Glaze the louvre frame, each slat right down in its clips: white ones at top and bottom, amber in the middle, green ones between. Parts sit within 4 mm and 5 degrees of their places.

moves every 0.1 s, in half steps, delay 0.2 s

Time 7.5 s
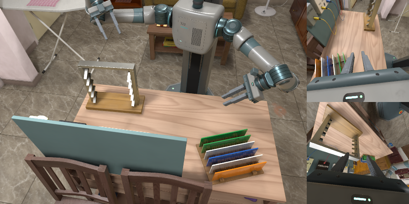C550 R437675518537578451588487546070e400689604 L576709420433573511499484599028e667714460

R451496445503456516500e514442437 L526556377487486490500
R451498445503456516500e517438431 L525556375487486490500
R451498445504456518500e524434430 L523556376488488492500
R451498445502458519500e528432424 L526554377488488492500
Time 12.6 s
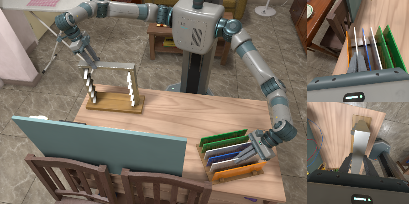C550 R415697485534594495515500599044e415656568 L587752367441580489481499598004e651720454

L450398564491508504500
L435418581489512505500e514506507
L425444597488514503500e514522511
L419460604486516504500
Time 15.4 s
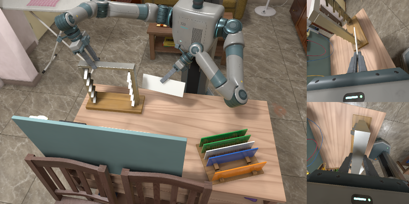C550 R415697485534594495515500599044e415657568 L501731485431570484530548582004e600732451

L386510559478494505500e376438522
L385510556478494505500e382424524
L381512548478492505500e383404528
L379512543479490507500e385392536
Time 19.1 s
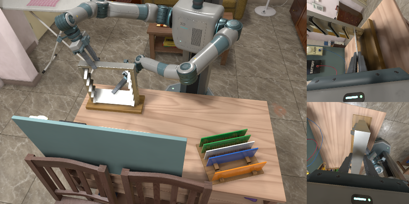C550 R415697485534594494515500599044e415657567 L426757487431545444509582556005e538707474

R499520503 L499516472500498500500
L501508482
L503502492
L504496500
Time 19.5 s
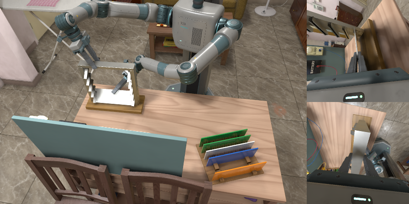C550 R415697485534594494515501599044e415657567 L426757487431545444509583556004e538707474

L505492502
L504492505
L502492505
hold
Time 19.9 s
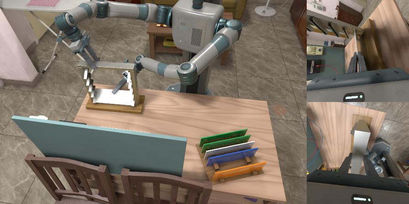C550 R415697485534594494515500599044e415657567 L427756487431546444508582556004e538707474

L502494504
hold
hold
hold
hold
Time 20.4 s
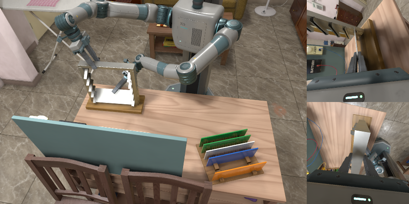C550 R415697485534594494515500599044e415657567 L427756488432546443509582556004e537707475

hold
L502498499
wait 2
L506488513
L509478529
L508468542
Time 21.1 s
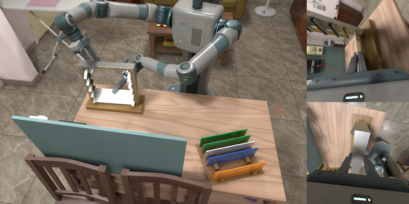C550 R415697485534594494515500599044e415657567 L427756488432546443508582556004e538707475

L509464549
L509464549498500501500
L509462551
L509464549e483480516
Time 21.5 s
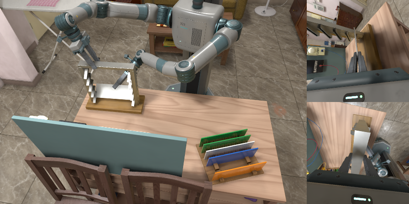C550 R415697485534594494515500599044e415657567 L428751495432546443508582556004e535705476

L509462551e480478520
L508460553e477474523
L510458557e476480526
L508462551e481486522
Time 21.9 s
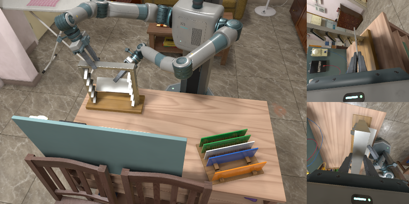C550 R415697485534594494515500599044e415657568 L429745503431545443508582556004e532701480

L507470541e486490517
L503482523e491494510
L502490510e497496503
Le500500500
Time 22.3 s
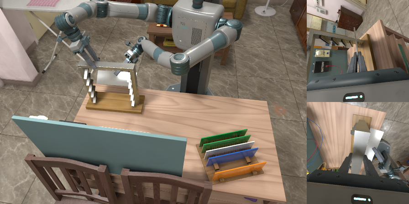C550 R415697485534594494515500599044e415657567 L430739512431545443508582556004e528698484

hold
hold
L501506487
L498514475
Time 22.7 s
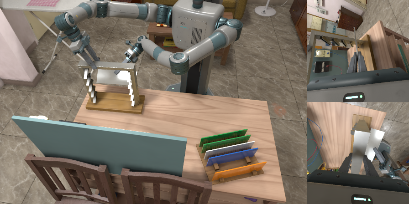C550 R415697485534594494515500599044e415656568 L430739512431545443508582556004e528698484

L496520462500500500500
L494522463
L496520467
L498518470
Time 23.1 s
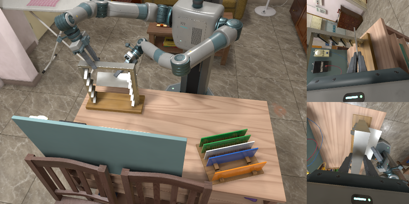C550 R415697485534594494515500599044e415656568 L430742508431546443508582556004e529699483

L499516472
L498516475
L498516475
L499518472
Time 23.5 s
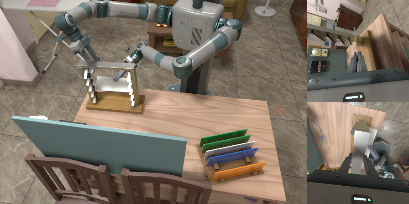C550 R415697485534594494515500599044e415656568 L429746503431546444508582556004e532701480

L498520466
L496528456
L493536444
L493538440
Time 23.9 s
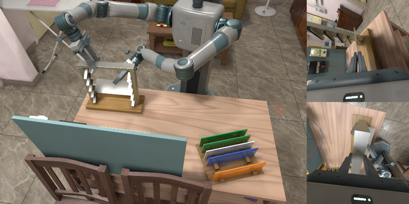C550 R415697485534594494515501599044e415656567 L428748499430545444508582556004e534702478

L493538440
L494538442
L493536446
L495532450
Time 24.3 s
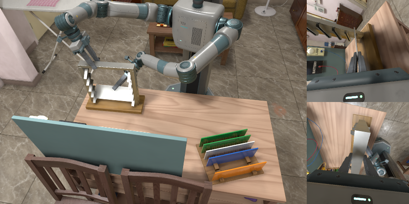C550 R415697485534594494515501599044e415657567 L427754491430545445509582556004e537705475

L497526458
L495522465
L497516473
L499510483
